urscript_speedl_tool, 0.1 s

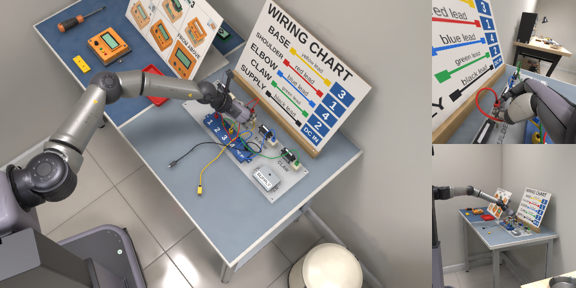R 143 1206 675, 47 77 43, 65 3 -76, 3, tips 12 28 104, 14 50 105, 6 37 56, -9 35 50. Base. Camera 1286, 2 91 42, 100 -2 0

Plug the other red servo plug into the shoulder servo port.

speedl(in_tool([-0.031, 0.014, 0.037, -0.21, 0.36, 0.04]), a=5)
rq_move(255)
set_thumb([0.000, 0.000, 0.000])
set_index([0.000, 0.000, 0.000])
set_middle([0.000, 0.000, 0.000])
set_ring([0.000, 0.000, 0.000])
set_base([0.000, 0.000, 0.00])
